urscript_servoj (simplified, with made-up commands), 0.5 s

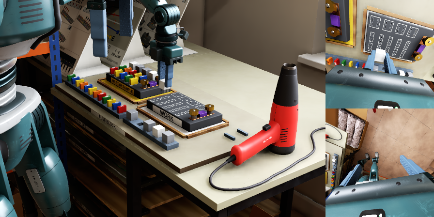R joints -20 134 32 103 -49 86 -148, 405 -299 1249, 0 0 -100, 0 -100 0, 110. L joints 62 91 -93 117 76 -63 80, 298 429 902, -1 0 -100, 78 -63 -1, 25. Torso joints 485. Base. Camera 701 -1093 1491, -24 89 -40, 96 26 1
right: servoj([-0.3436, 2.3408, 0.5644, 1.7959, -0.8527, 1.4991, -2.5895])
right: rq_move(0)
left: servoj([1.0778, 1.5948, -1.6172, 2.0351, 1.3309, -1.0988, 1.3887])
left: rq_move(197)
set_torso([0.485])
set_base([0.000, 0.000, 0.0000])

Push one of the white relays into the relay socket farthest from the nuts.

left: servoj([1.0372, 1.5558, -1.6083, 1.7319, 1.4609, -1.0211, 1.0985])
left: rq_move(254)
set_base([0.000, 0.000, 0.0003])
